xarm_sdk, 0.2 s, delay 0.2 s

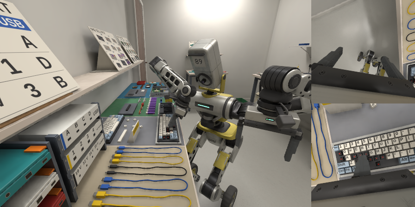R 334 -69 857, 30 -31 -90, -73 -69 0, 0. L 400 340 954, 0 0 -100, 19 -98 0, 110. Base. Camera 865 384 1239, -64 -68 -35, -72 69 -4
right.set_servo_cartesian([333.9, -69.5, 856.8, -179.8, -25.7, -46.7])
right.set_gripper_position(0)
left.set_servo_cartesian([399.9, 339.9, 953.6, 179.8, 0.2, 11.2])
left.set_gripper_position(850)
base.move(0.0, 0.0, 0.0)

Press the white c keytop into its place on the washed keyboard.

right.set_servo_cartesian([333.8, -69.4, 844.0, -179.9, -25.7, -46.7])
left.set_servo_cartesian([400.0, 340.1, 953.4, 179.8, 0.2, 11.2])
